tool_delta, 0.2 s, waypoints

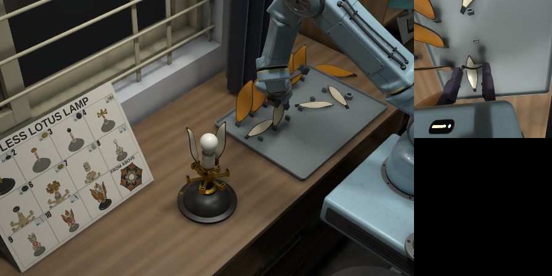R 247 1033 1277, 30 90 32, 75 -1 -66, 38. Base. Camera 1139, 1 67 74, 100 -2 0

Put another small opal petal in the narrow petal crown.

R504500500501477501500 B500500500
